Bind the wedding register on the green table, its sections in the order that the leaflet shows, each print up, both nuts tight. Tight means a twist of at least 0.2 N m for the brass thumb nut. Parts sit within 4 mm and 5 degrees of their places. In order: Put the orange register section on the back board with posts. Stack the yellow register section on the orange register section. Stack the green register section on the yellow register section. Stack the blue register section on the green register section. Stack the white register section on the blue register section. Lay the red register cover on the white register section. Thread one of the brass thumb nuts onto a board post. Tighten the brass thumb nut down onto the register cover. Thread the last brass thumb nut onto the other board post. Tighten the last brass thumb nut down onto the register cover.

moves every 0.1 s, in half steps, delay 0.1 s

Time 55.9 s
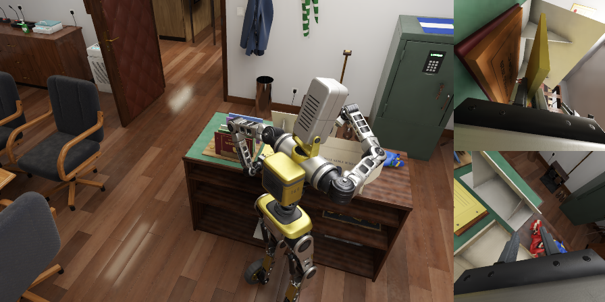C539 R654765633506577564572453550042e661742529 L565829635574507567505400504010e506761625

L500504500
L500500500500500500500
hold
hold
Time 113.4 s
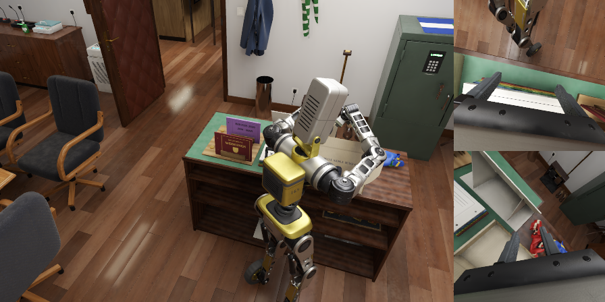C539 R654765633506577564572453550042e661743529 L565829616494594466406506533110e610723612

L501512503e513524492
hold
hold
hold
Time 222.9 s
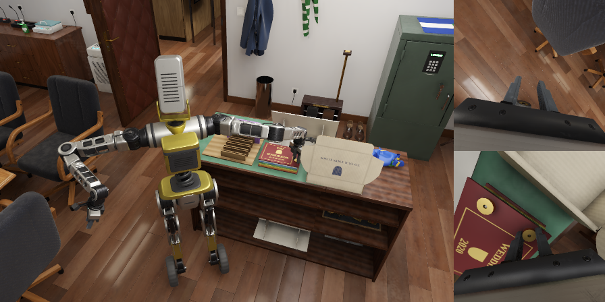C539 R597829622500600500522500402026e554740575 L328805488454589492466491594033e305741544

R500500500500612500500
R500500500499612502500e501492506
R500500500499612502500
R500500500500614500500
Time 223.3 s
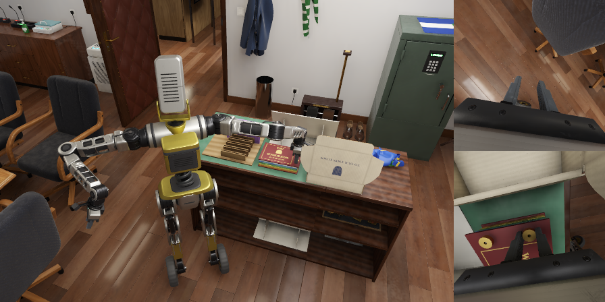C539 R597829623500600500440500420026e554738577 L328805488454589492466491594033e305741544

R501500498500614500500e503492507
R501500498500612500500
R501500498500612500500e503494507
R500500500500614500500
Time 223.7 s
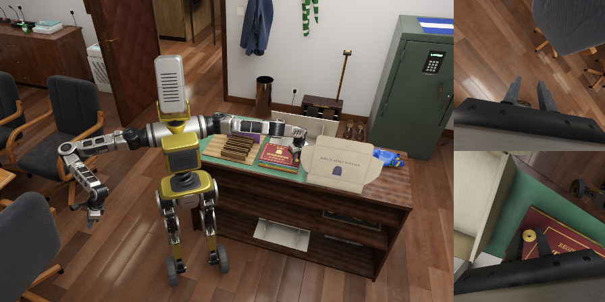C539 R597829623500600500402500482026e555736578 L328805488454589492466491594033e305741544

R500500500500614500500
R500500500499612502500e502490511
R500500500499612502500
R500500500500614500500
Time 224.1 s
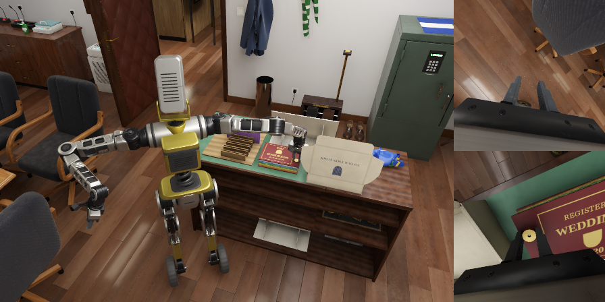C539 R597829623500600500423500564026e555733580 L328805488454589492466491594033e305741544

R500500500500614500500e501484513
R500500500500612500500
R500500500500612500500
R500500500500612500500e501488516
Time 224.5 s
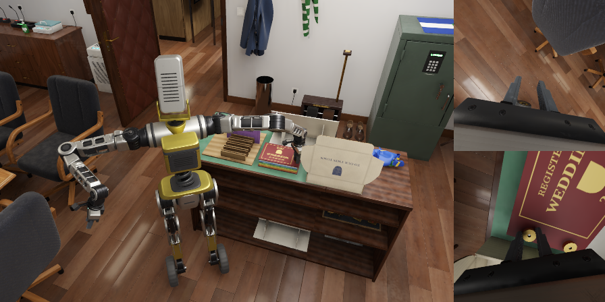C539 R597829622500600500499500600026e555729584 L328805488454589492466491594033e305741544

R500500500500610500500
R500500500500574500500
R500500500500528500500
R500500500500506500500
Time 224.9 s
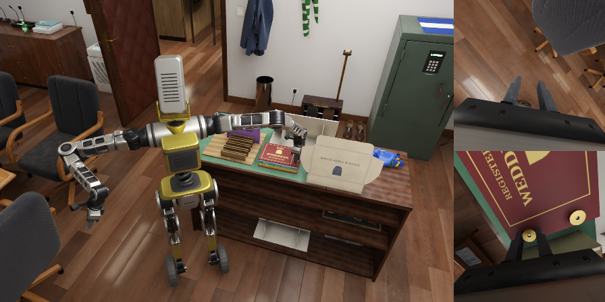C539 R597829622500600500551500586026e555727586 L328805488454589492466491594033e305741544

hold
R500500500500500500510
R500500500500500500507
hold
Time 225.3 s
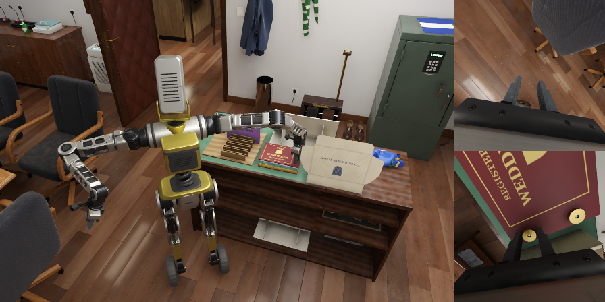C539 R597829622500600500552500586032e555727586 L328805488454589492466491594033e305741544

hold
R500500500500496500500
R500500500500460500500e499510484
R500500500500416500500
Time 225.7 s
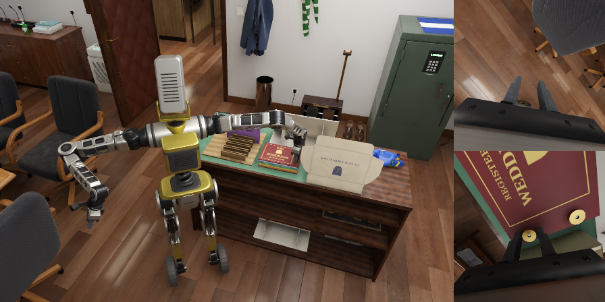C539 R597829623500600500540500592033e555728585 L328805488454589492466491594033e305741544

R500500500500394500500
R500500500500388500500
R498500499500386500500e500518483
R501500498500386500500
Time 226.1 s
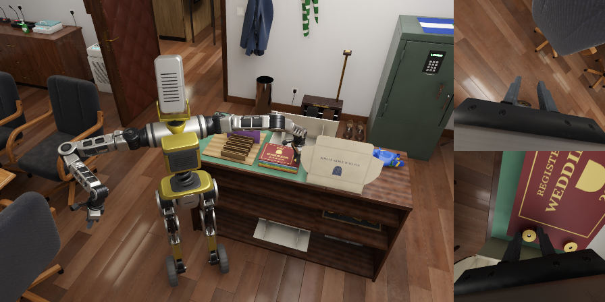C539 R597829622500600500449500586033e555732582 L328805488454589492466491594033e305741544

R501500498500388500500
R500500500500388500500e499518487
R499500502500388500500
R500500500500388500500
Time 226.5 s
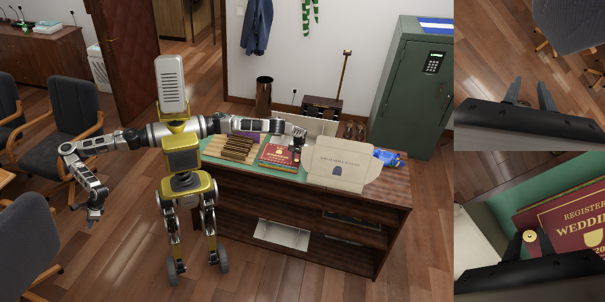C539 R597829622500600500404500528033e555735579 L328805488454589492466491594033e305741544

R500500500500386500500
R500500500500386500500e500518490
R500500500500388500500
R500500500500388500500
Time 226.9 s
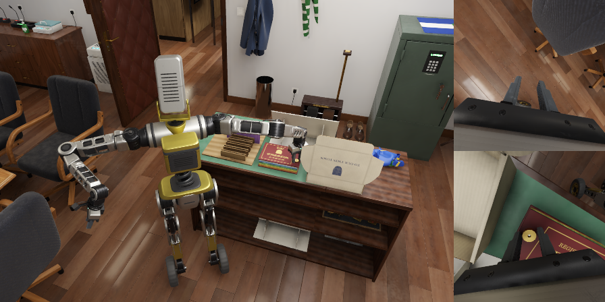C539 R597829622500600500423500436033e554737577 L328805488454589492466491594033e305741544

R500500500500388500500e499510494
R500500500500388500500
R500500500500388500500e500512493
R500500500500386500500
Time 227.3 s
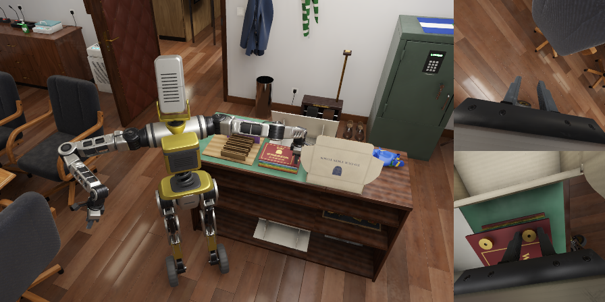C539 R597829622500600500499500400033e554740576 L328805488454589492466491594033e305741544

R500500500500386500500
R500500500500390500467e499512497
R500500500500426500500
R500500500500472500500
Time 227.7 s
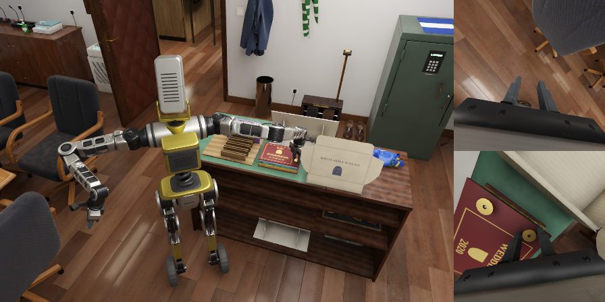C539 R597829622500600501559500419033e554741575 L328805488454589492466491594033e305741544

hold
hold
hold
R500500500500504500500
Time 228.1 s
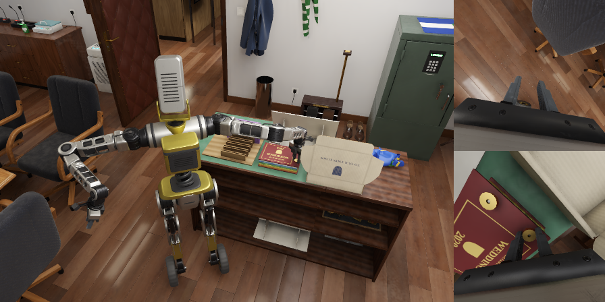C539 R597829622500600500560500420026e554741575 L328805488454589492466491594033e305741544

R500500500500538500500
R500500500500584500500
R500500500500608500500e502494504
R500500500499612502500
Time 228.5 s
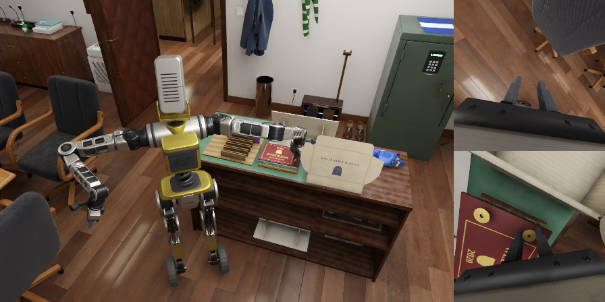C539 R597829622500600500511500401025e554740575 L328805488454589492466491594033e305741544

R500500500499612502500e501492506
R500500500500612500500
R500500500500614500500e503492507
R500500500500614500500
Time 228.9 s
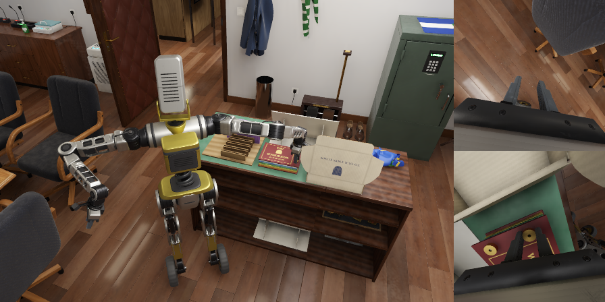C539 R597829622500600500432500427025e554738577 L328805488454589492466491594033e305741544

R500500500500612500500e501490506
R500500500499612502500
R500500500499614502500
R500500500500614500500e502488508
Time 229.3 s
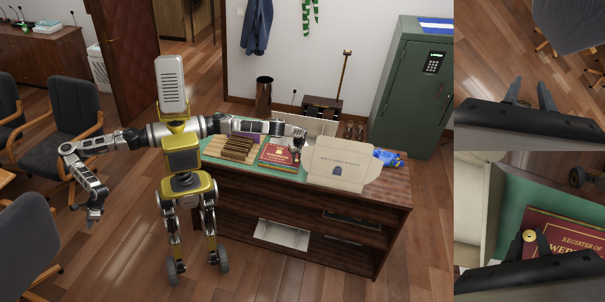C539 R597829623500600500400500504025e555735579 L328805488454589492466491594033e305741544

R500500500500612500500
R500500500500612500500e502490508
R500500500500614500500
R500500500500614500500
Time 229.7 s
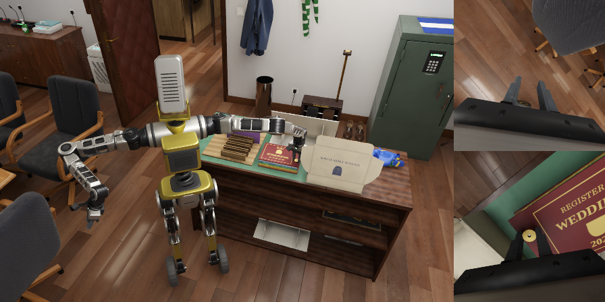C539 R597829622500600500439500579025e555733581 L328805488454589492466491594033e305741544

R500500500500612500500e501488513
R500500500500612500500
R500500500500614500500
R500500500500610500500e501488513
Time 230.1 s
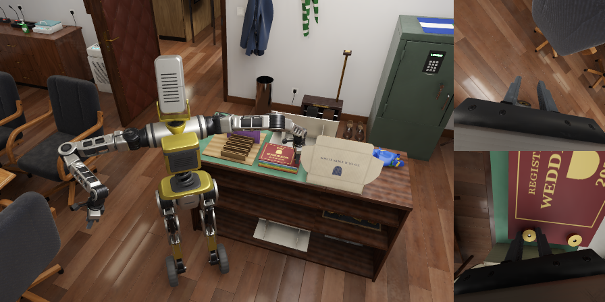C539 R597829622500600500521500598025e555729585 L328805488454589492466491594033e305741544

R500500500500574500500
R500500500500528500500
hold
hold
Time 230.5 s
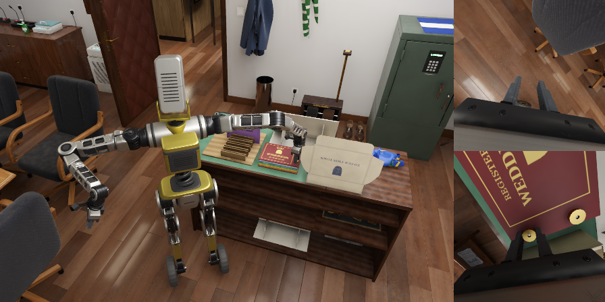C539 R597829622500600500551500586025e555728585 L328805488454589492466491594033e305741544

R500500500500500500510
R500500500500500500508
hold
hold
R500500500500484500500
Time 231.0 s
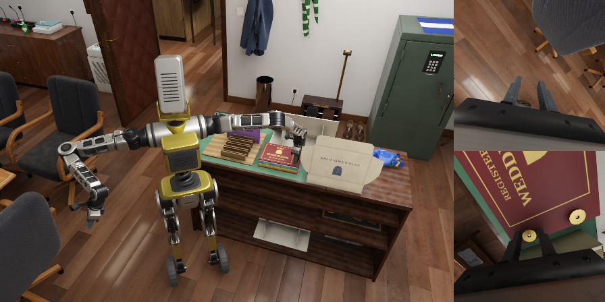C539 R597829622500600500551500586033e555728585 L328805488454589492466491594033e305741544

R500500500500444500500
R500500500500410500500
R501500498500398500500
R500500500500396500500e498516482
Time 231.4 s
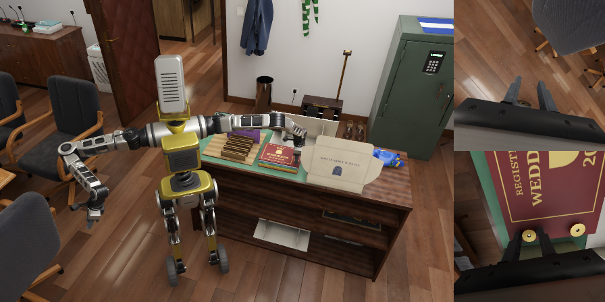C539 R597829623500600500505500600033e555730584 L328805488454589492466491594033e305741544

R500500500500398500500
R498500499500398500500
R500500500500396500500e499516487
R500500500500396500500
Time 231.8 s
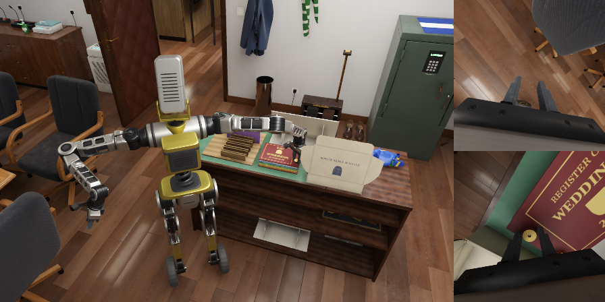C539 R597829622500600500433500574033e555733580 L328805488454589492466491594033e305741544

R500500500500398500500
R500500500500398500500e500516490
R500500500500396500500
R500500500500396500500
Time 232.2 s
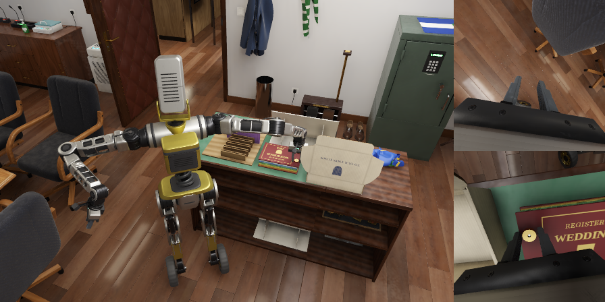C539 R597829622500600500400500494033e555736578 L328805488454589492466491594033e305741544

R500500500500398500500
R500500500500398500500e500516493
R500500500500398500500
R500500500500398500500
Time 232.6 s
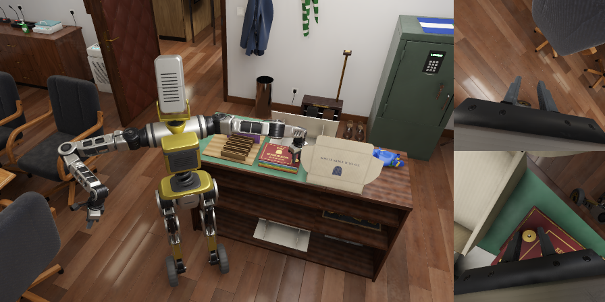C539 R597829622500600500427500432033e554738576 L328805488454589492466491594033e305741544

R500500500500396500500e499510494
R500500500500412500467
R500500500500454500500
hold
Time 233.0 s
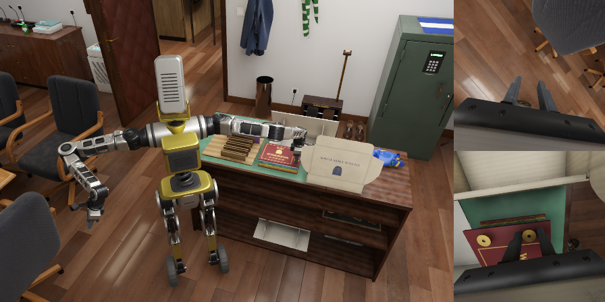C539 R597829622500600501486501401026e554740575 L328805488454589492466491594033e305741544

hold
R500500500499516502500
R500500500499556502500
R500500500500590500500e502496504
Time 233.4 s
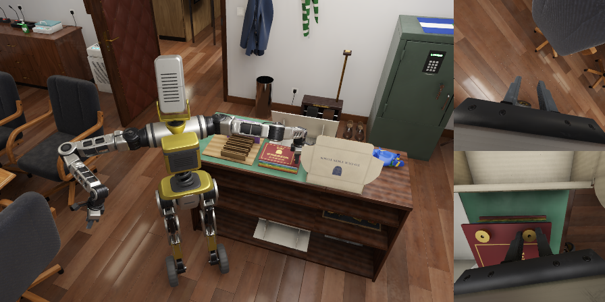C539 R597829622500600501469500405026e554739576 L328805488454589492466491594033e305741544

R500500500500602500500
R500500500499604502500
R500500500499604502500e501494506
R500500500500604500500
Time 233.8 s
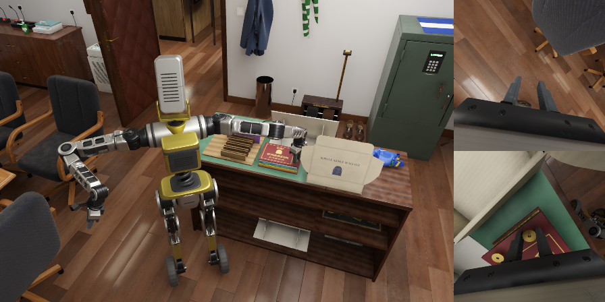C539 R597829622500600500411500454026e554738577 L328805488454589492466491594033e305741544

R500500500500606500500
R500500500500606500500
R500500500499606502500e502492508
R500500500500606500500
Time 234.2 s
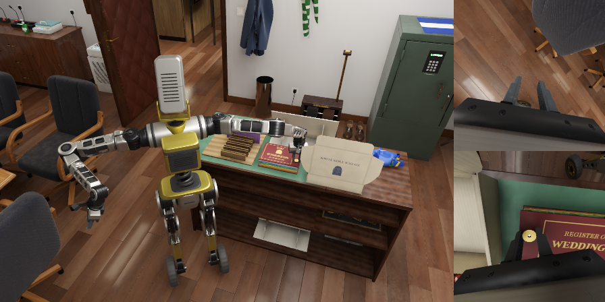C539 R597829622500600500402500521026e555735579 L328805488454589492466491594033e305741544

R500500500500606500500
R500500500500598500500e502492508
R500500500500580500500
R500500500500560500500
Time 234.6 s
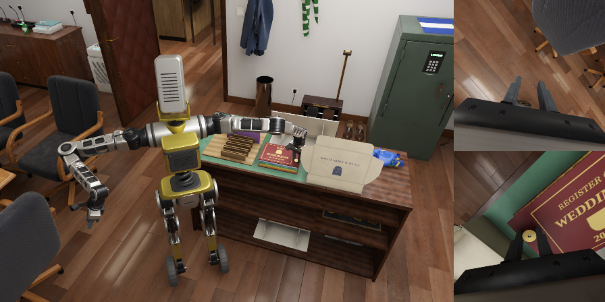C539 R597829622500600500442500581026e555733581 L328805488454589492466491594033e305741544

R500500500500544500500
R500500500500536500500
R500500500500526500500
R500500500500516500500
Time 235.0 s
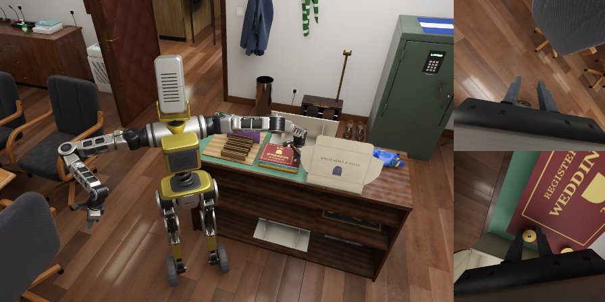C539 R597829622500600500471500596026e555731582 L328805488454589492466491594033e305741544

R500500500500510500500
R500500500500506500500
R500500500500504500500
hold
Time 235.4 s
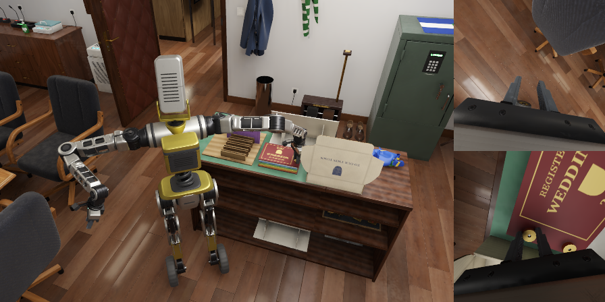C539 R597829622500600500475500597026e555731582 L328805488454589492466491594033e305741544

hold
R500500500500530500500
R500500500500558500500e501496506
R500500500500566500500
